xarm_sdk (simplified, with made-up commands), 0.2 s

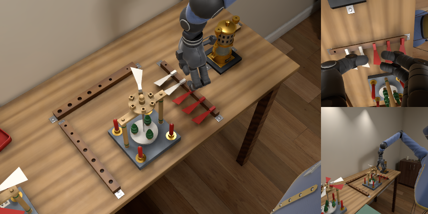R 620 -155 953, -4 -1 -100, -91 41 3, 27, tips 0 -26 159, 15 24 160, -15 24 160. Base. Camera 192 506 1972, 35 -42 -84, -76 -64 0
arm.set_servo_cartesian([619.5, -154.6, 952.6, 178.3, -1.2, -114.0])
arm.set_gripper_position(150)
arm.move_thumb(0.0, -25.6, 159.1)
arm.move_index(15.2, 23.6, 160.3)
arm.move_middle(-15.2, 24.1, 160.0)
base.move(0.0, 0.0, 0.0)

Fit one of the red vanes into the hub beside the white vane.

arm.set_servo_cartesian([608.2, -164.6, 910.4, 178.2, -1.2, -103.0])
arm.move_thumb(0.0, -25.4, 159.1)
arm.move_index(15.2, 23.5, 160.2)
arm.move_middle(-15.2, 23.9, 160.4)
base.move(0.0, -0.1, 0.0)
